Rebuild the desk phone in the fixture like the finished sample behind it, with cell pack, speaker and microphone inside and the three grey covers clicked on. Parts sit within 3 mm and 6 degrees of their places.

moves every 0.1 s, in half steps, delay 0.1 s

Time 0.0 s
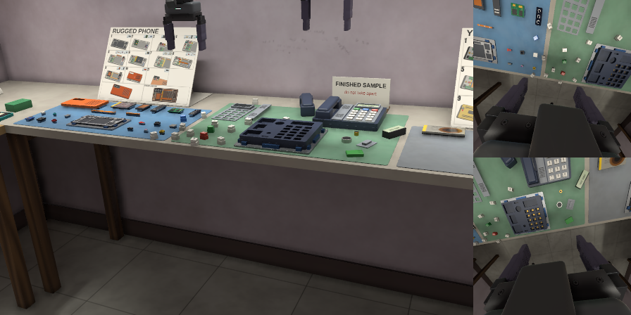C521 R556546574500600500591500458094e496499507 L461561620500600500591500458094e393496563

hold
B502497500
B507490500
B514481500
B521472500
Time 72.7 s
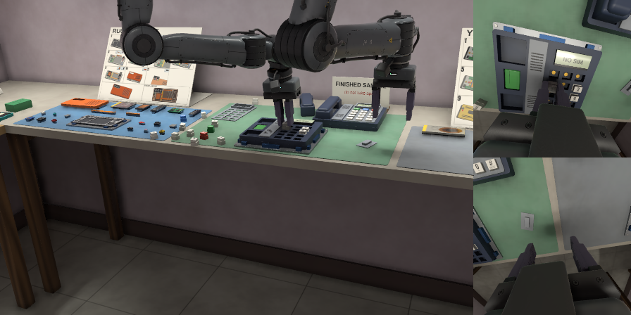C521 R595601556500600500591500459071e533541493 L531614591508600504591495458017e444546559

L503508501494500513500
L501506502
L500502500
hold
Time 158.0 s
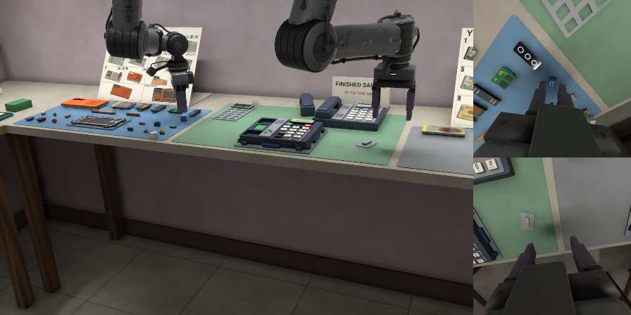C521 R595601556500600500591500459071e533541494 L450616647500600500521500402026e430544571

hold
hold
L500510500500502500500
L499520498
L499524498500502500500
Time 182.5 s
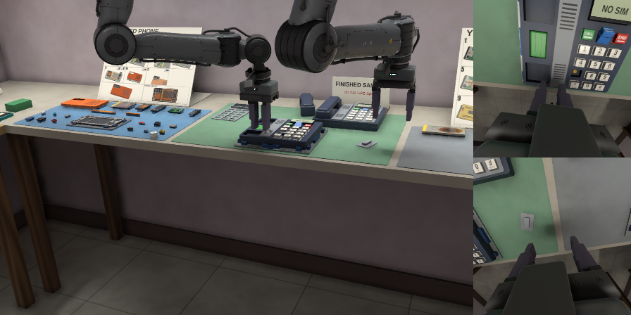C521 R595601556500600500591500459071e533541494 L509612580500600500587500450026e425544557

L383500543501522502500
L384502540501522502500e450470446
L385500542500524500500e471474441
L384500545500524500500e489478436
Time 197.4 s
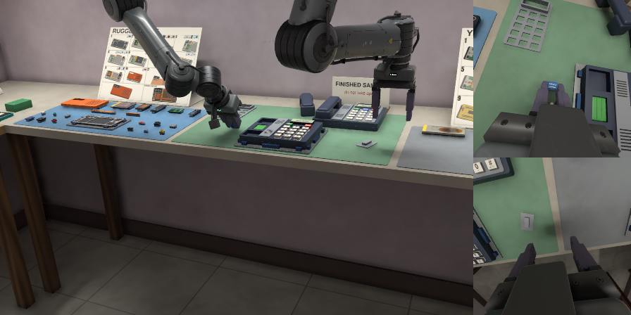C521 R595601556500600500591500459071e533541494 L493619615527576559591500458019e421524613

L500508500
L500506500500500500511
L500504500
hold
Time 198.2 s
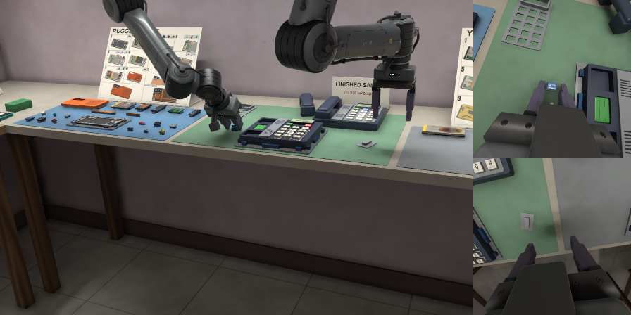C521 R595601556500600500591500459071e533541494 L493621615527576559591500458030e422525613

L500496500494500501500
L500490500487500506500
L498488501480500510500
L502490499472500512500
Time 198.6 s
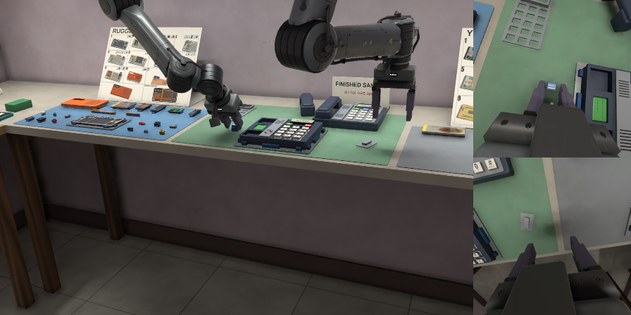C521 R595601556500600500591500459071e533541494 L493620615525580554591500458030e419523614

L501492497471500513500
L499492498471500513500
L499492498471500513500
L497492499471500513500
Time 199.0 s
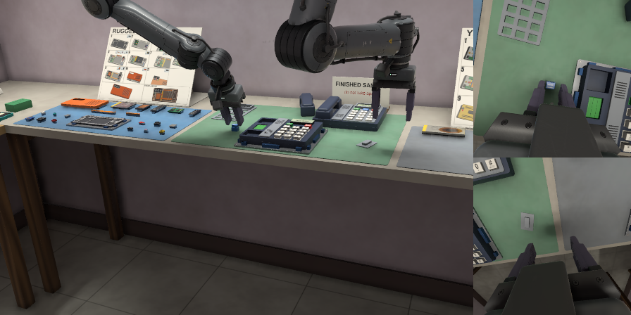C521 R595601556500600500591500459071e533541494 L494618615517592535591500458030e409520610

L497494499469500514500
L497496499468500517500
L499496498468500517500e558532495
L501498497472500512500
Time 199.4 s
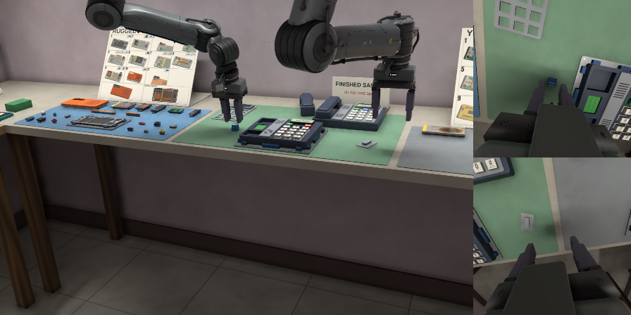C521 R595601555500600500591500459071e533541494 L493616615505599510591500459030e415529603

L500500500480500510500
L498500497488500507500
L501500497
hold
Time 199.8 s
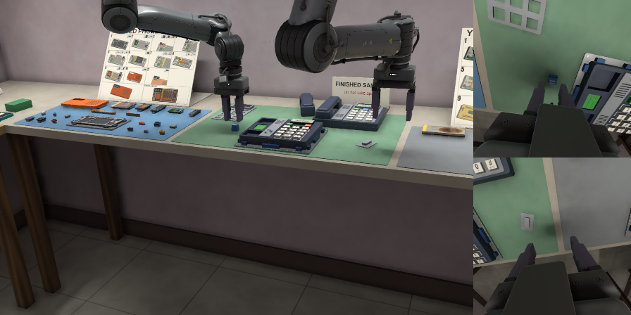C521 R595601556500600500591500459071e533541494 L493616615500600500591500459030e420530604

hold
hold
L503504501500502500500
L503508505
L504516507
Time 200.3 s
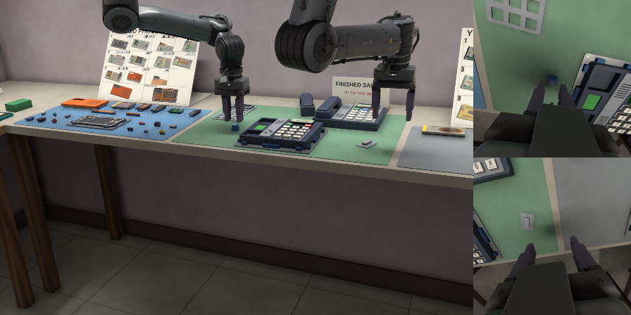C521 R595601556500600500591500459071e533541494 L493617615500600500591500458030e421530605

L501524506
L501520502500502500500
L500512500
hold
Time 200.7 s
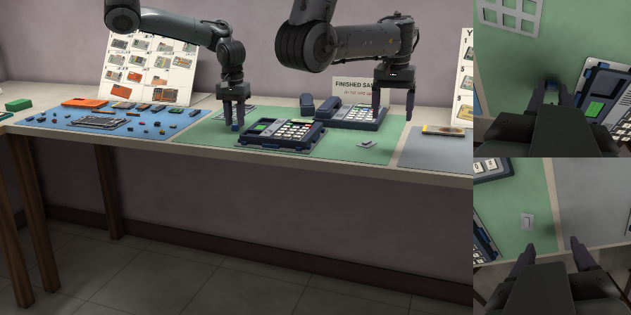C521 R595601556500600500591500459071e533541494 L494621616500600500591500458030e422531604

hold
L498500501500500500483
hold
hold
hold
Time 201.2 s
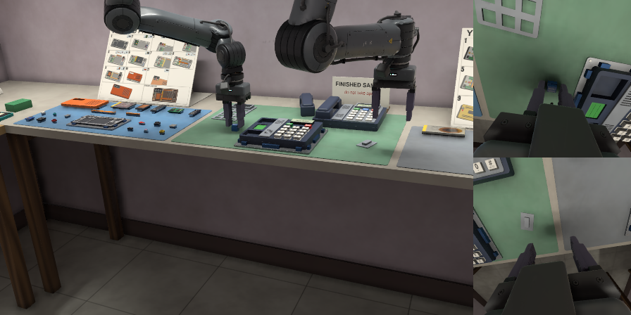C521 R595601556500600500591500459071e533541494 L494621616500600500591500458021e422531604

hold
hold
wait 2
L502492499
L505478497
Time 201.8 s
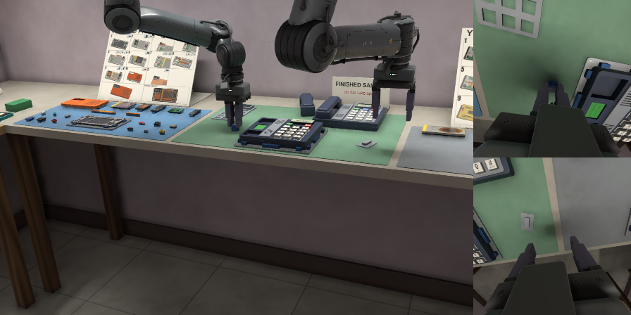C521 R595601556500600500591500459071e533541494 L494620616500600500591500458017e422531604

L524458490501500497500
L547444478e535498519
L576452463501500497500e563490541
L595468456502500496500e585486547
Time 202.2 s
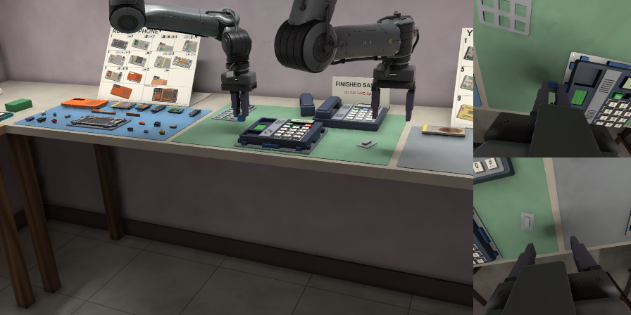C521 R595601556500600500591500459071e533541494 L504610611502600501591499458017e429530609

L601484450501500495500e591498522
L601496447503500493500e587510493
L601500447503500493500
L597500452503500493500
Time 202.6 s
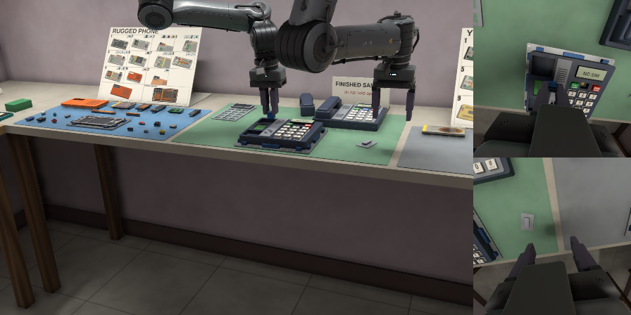C521 R595601556500600500591500459071e533541494 L524608601506600503591496458017e444530611

L579500464503500493500e557514470
L556502473503500493500
L527512483
L509518495
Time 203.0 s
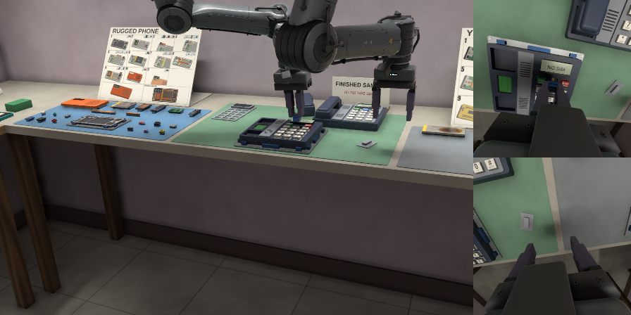C521 R595601555500600500591500459071e533541494 L540610593510599505590493458017e459533605

L502516499
L500512500
hold
hold
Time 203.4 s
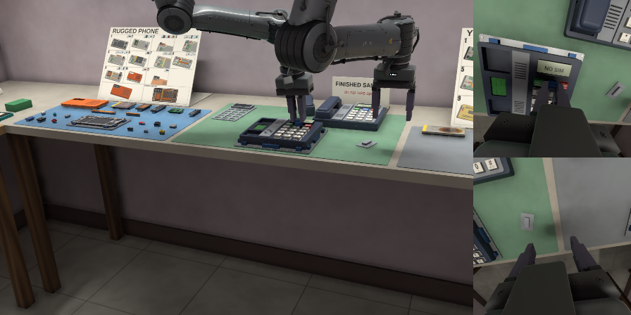C521 R595601556500600500591500459071e533541494 L540612593510599505590493458017e459533605

hold
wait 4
L498504501
L498508501
L497508499
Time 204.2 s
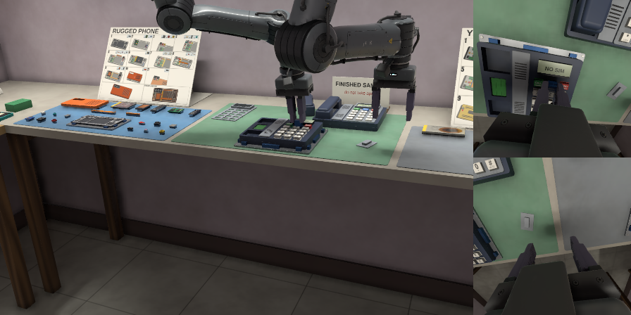C521 R595601556500600500591500459071e533541494 L540613594510599505590493458017e458533605

L499506498499500503500
L501506502495500510500
L503508501490500518500
L502504499494500513500
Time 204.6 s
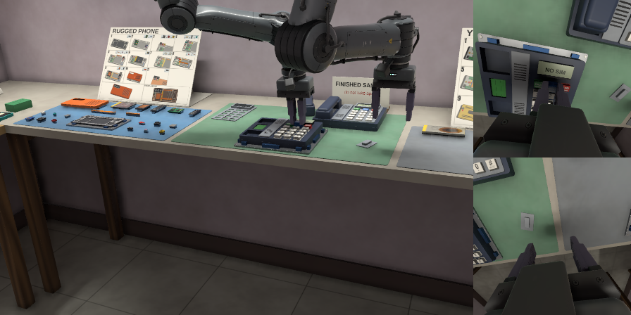C521 R595601556500600500591500459071e533541494 L540615594503600501591498458017e464533603

hold
hold
L500500500498500501510
L500500500498500501506
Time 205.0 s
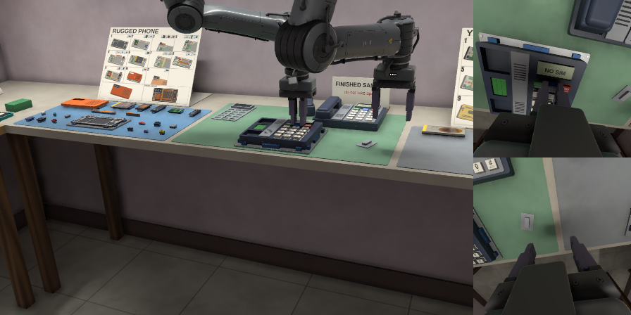C521 R595601556500600500591500459071e533541494 L540615594500600500591500458017e466532603

hold
hold
hold
hold
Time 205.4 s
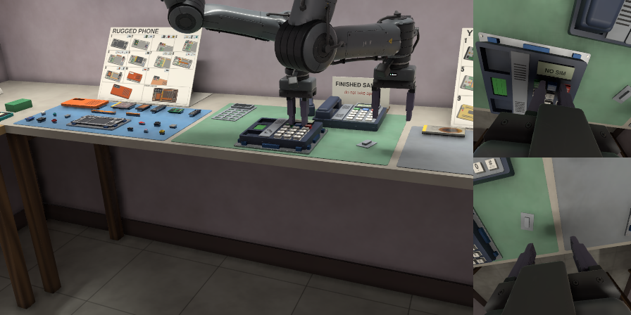C521 R595601556500600500591500459071e533541494 L540615594500600500591500458023e466532603

L500498500
L498490501
L497480507500500500540
L488478526500500500540
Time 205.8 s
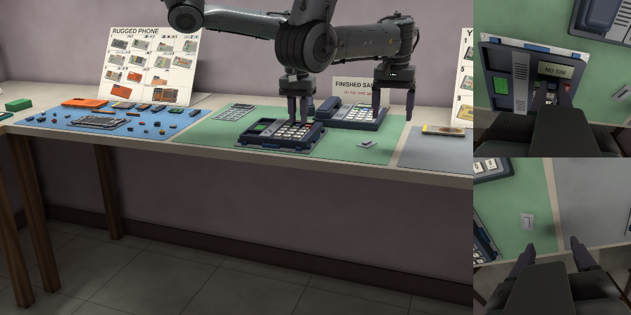C521 R595601556500600500591500459071e533541494 L540612594501600500591499458023e466532603

L476480552500500500540
L460488581500502500540
L451496600500502500540
L446500611500502500536
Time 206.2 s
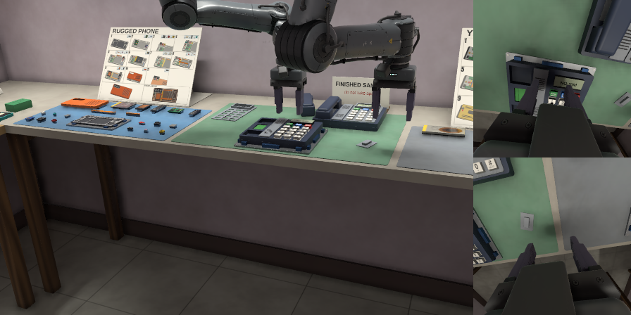C521 R595601556500600500591500459071e533541494 L533609608501600500590499457059e461530608

L445500613500502500500
L447502612500502500500
L447500612500502500500e469466542
L447500612501504502500
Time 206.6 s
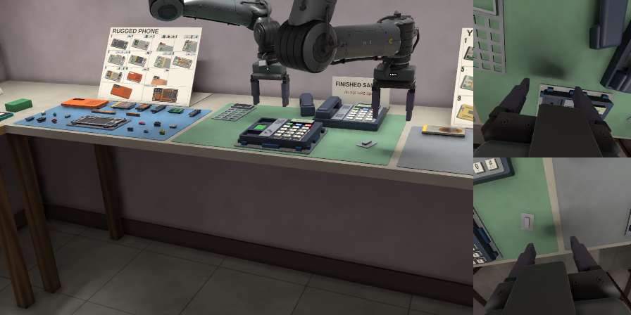C521 R595601556500600500591500459071e533541494 L521610633501600500590499456087e451525617

L445500613
L446502611500502500500
L446504611500502500500
L452518605500502500500
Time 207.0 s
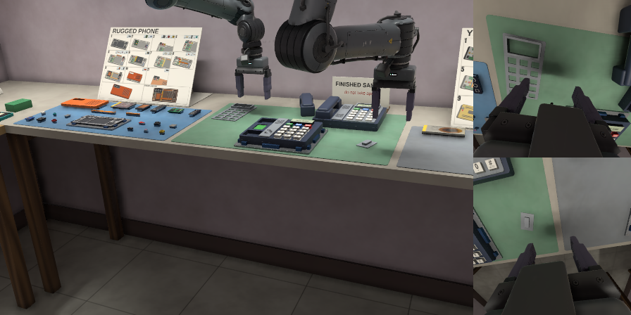C521 R595601556500600500591500459071e533541494 L508610658500600500589500454087e446518625

L458532589
L472534557
L486526530
L496516512
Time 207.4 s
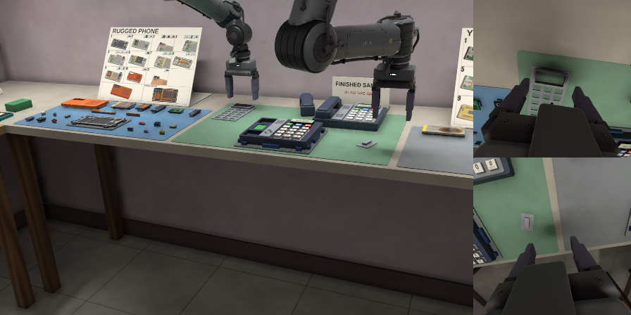C521 R595601556500600500591500459071e533541494 L500616675500600499588499453087e453513628

L499506503501502502500
hold
hold
hold
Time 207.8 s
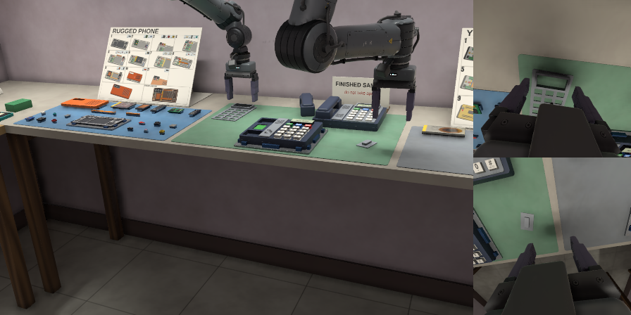C521 R595601556500600500591500459071e533541494 L500617676500600500588500452087e455512628

L500512500
L500526500
L502530499
L502526499
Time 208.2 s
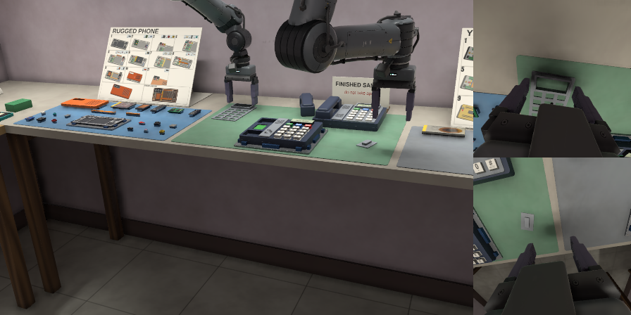C521 R595601556500600500591500459071e533541494 L500621676500600500588500452087e458513628

L501514502
hold
L500500500
L500500500500500500481
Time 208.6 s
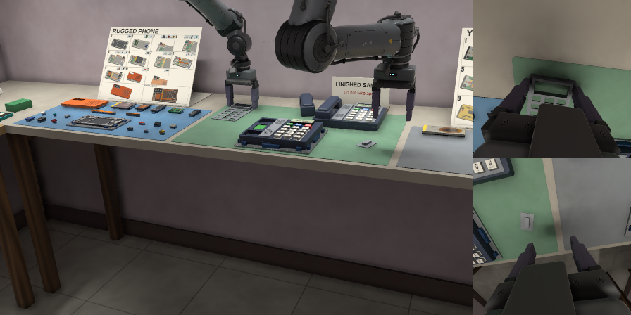C521 R595601556500600500591500459071e533541494 L500623676500600500588500452087e463513626

hold
hold
L500500500
hold
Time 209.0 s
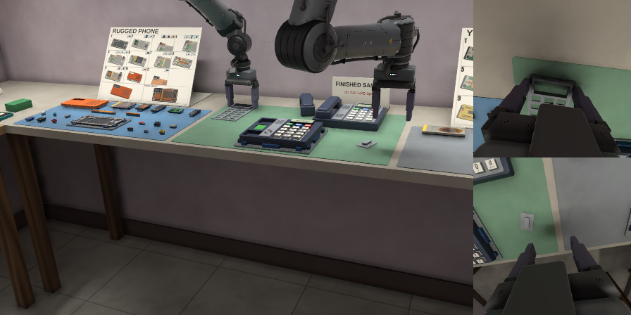C521 R595601556500600500591500459071e533541494 L500623676500600500588500452083e463513626

hold
hold
hold
L502492499
L504480495
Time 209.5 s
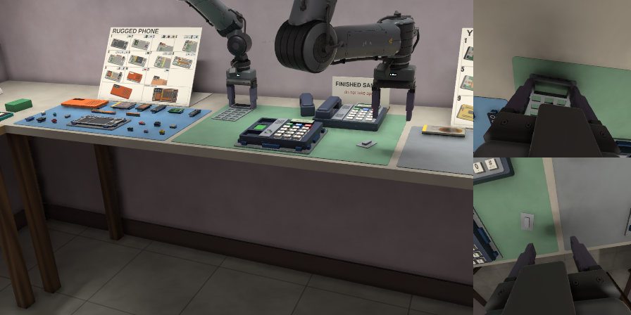C521 R595601556500600500591500459071e533541494 L500623676500600500588500452075e463513626

L513460478
L523444458500498500500
L537452430
L552468409497498499500e483516487
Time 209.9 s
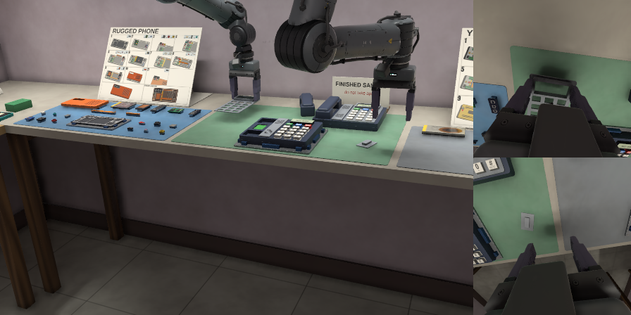C521 R595601556500600500591500459071e533541494 L504614669500600501588501453075e452514627

L561486397e506520482
L561496397498498501500
L559500398498496501500
L559500398
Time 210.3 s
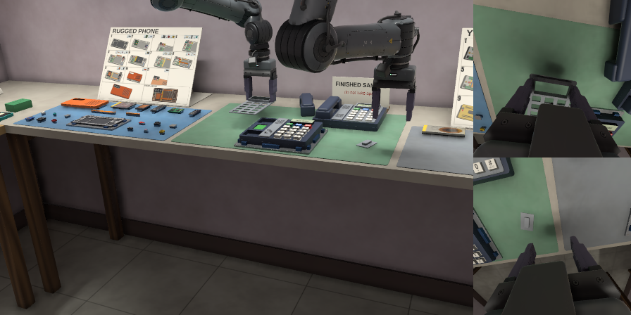C521 R595601556500600500591500459071e533541494 L519611644499600499589500455075e452521621

L561500397497498502500
L561500397
L559500398497498499500
L558500399
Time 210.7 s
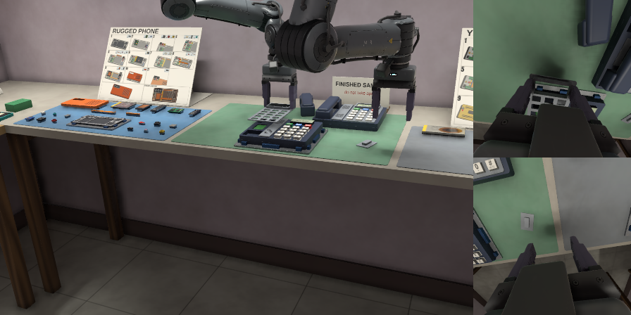C521 R595601556500600500591500459071e533541493 L531611624499600498590500456075e459525616

L554500404498498501500
L549500416
L534502444498498501500
L517504471
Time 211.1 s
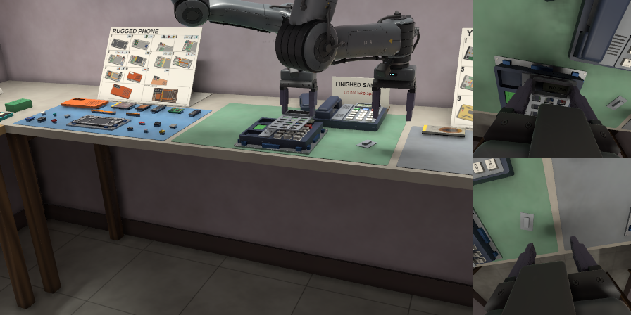C521 R595601555500600500591500459071e533541493 L542611604499600497591500458075e469529607

L505508490
L501510497
hold
hold
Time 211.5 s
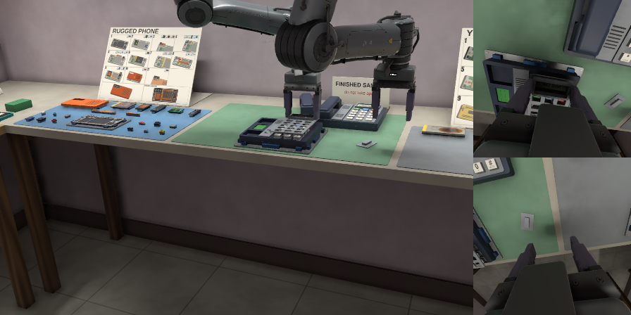C521 R595601556500600500591500459071e533541493 L544613601498600496591500458075e472529604

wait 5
L500502500502500499500
L501504502
L501504502
L501504502
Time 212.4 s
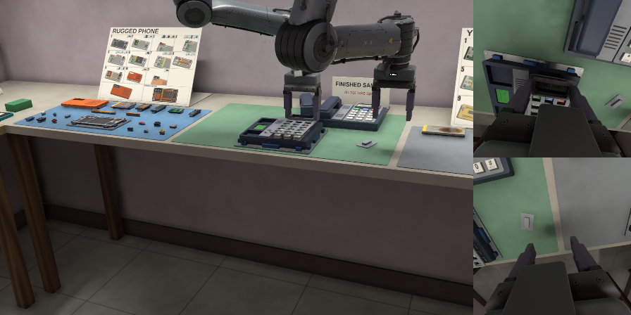C521 R595601556500600500591500459071e533541494 L544613602499600497591500458075e471529604

L500504500
L499506498
L500506500502500499500
L500506500503500498500
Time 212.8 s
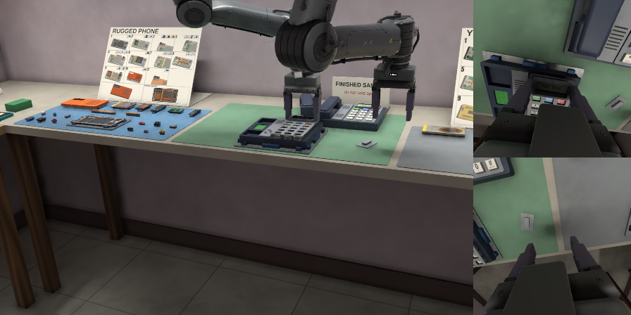C521 R595601556500600500591500459071e533541494 L544615601499600497591500458075e471529604

L498506501503500498500
L500504500503500498500
L500502500
Le501496506
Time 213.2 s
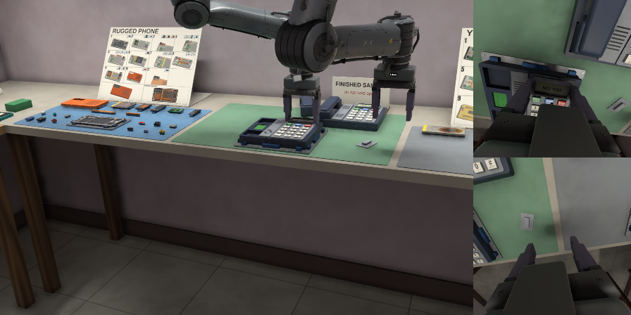C521 R595601556500600500591500459071e533541494 L543616602500600500591500458075e470530604

hold
hold
L500500500502500499510
L500500500502500499503
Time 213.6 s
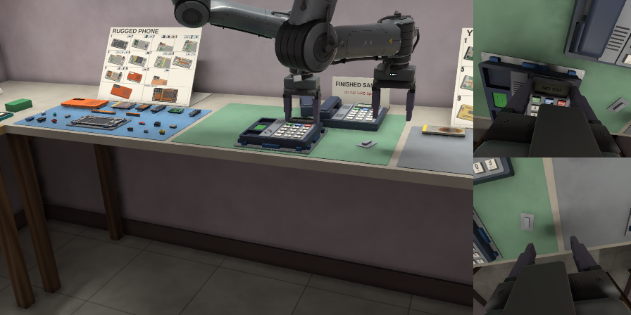C521 R595601556500600500591500459071e533541494 L544616602500600500591500458075e470529605

L499500498
L495498489500500500500
L490496476
L480496456
